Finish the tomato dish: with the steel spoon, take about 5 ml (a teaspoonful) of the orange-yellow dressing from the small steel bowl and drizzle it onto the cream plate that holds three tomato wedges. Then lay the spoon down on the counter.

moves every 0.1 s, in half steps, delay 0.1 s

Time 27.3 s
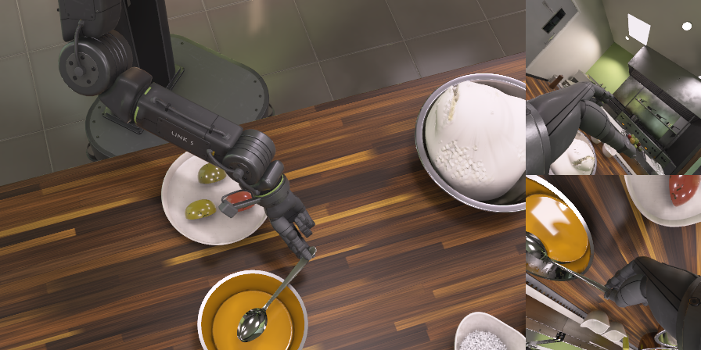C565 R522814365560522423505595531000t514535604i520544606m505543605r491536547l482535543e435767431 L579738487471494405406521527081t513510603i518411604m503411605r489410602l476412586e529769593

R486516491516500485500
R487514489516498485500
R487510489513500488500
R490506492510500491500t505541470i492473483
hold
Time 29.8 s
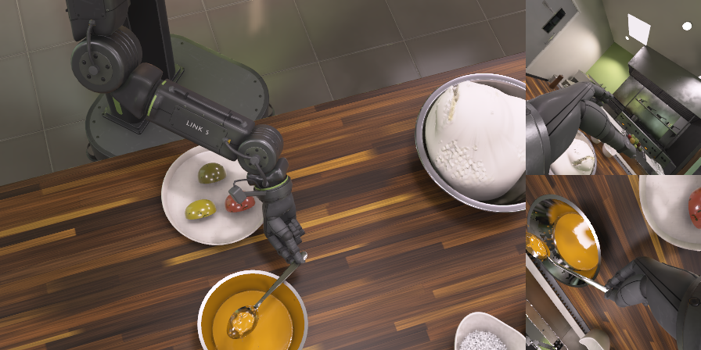C565 R519818366555515418477597503000t513535604i520544606m505543605r491536547l482535543e439771436 L579738486471494405406521527081t513510603i518411604m503411605r489410602l476412586e529769593

R480484616
R478486622
R478490620e457524557
R477494617501500498500e463522559
R477500613e467520560
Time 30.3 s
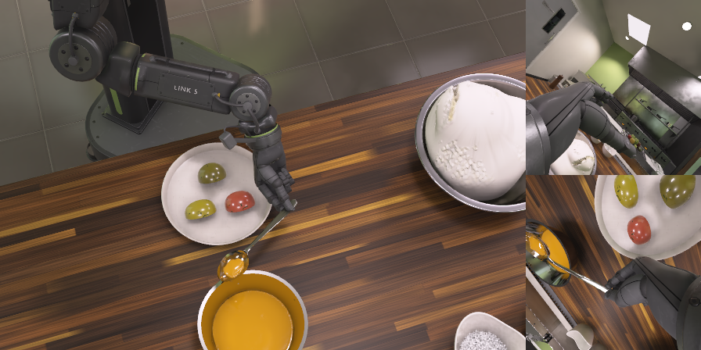C565 R515816391555515418477597503000t513535604i520544606m505543605r491536547l482535543e428776445 L579738487471494405406521527081t513510603i518411604m503411605r489410602l476412586e529769593

R474506614
R473510616
R474514614
R476516609t505540471
R484516592
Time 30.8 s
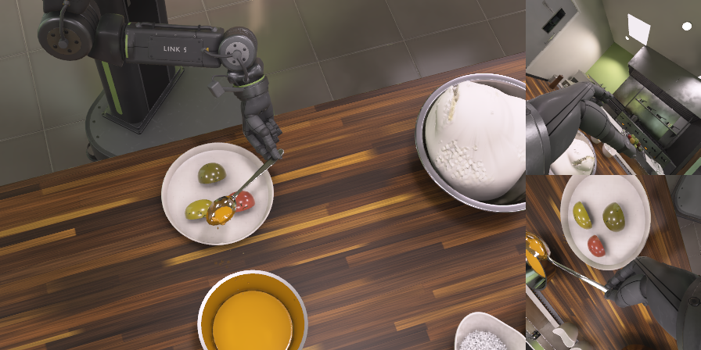C565 R510817416555515418478598503000t513535604i520544606m505543605r491536547l482535543e420779459 L579738487471494405406521527081t513510603i518411604m503411605r489410602l476412586e530769593

R493516576
R501510554503500493500e497504520
R506500534504500484500
R511484521509500469500
R512472513512502457500
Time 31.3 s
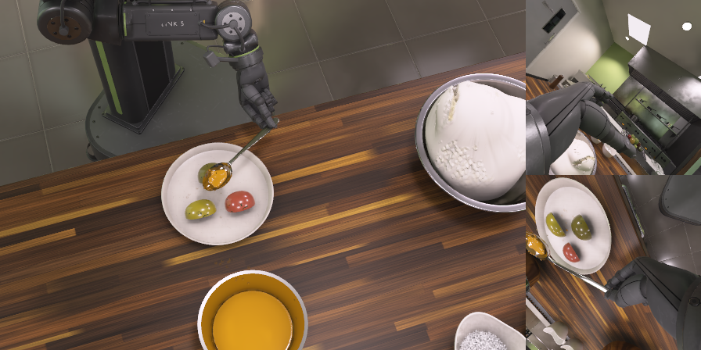C565 R508820432555514418482598504000t513535604i520544606m505543605r491536547l482535543e418781466 L579738487471494405406521527081t513510603i518411604m503411605r489410602l476412586e530769593

R510462508515504450500
R507458505515504450500
R506460502513506454500
R504464501512506457500t504540471i492472482m498482489
R504468501512508462500
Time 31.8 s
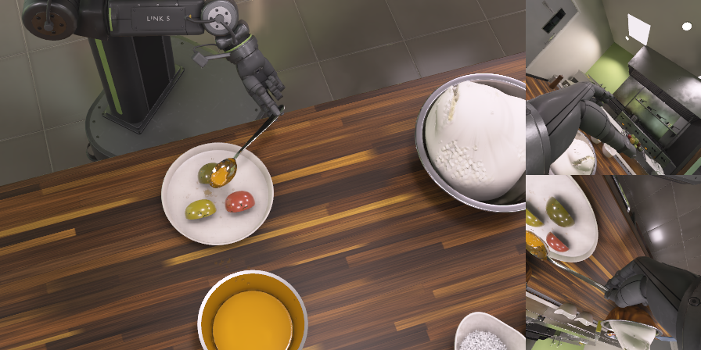C565 R511812434556503417517598515000t513535604i520544606m505543605r491536547l482535543e412779468 L579738487471494405406521527081t513510603i518411604m503411605r489410602l476412586e530769593

R500470500511508464500
R500472500509508469500
R499478502507506475500
R501482503505504481500
R501488503505504487500
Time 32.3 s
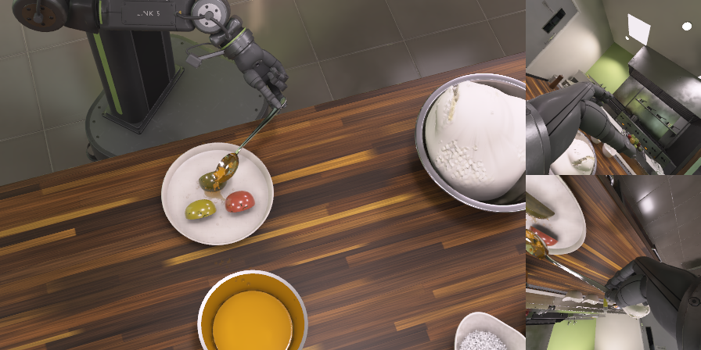C565 R512805434551496414542588521000t513535604i520544606m505543605r491536547l482535543e408778472 L579738487471494405406521527081t513510603i518411604m503411605r489410602l476412586e530769593

R503490503504502491500
R503494503
R501496503
hold
hold
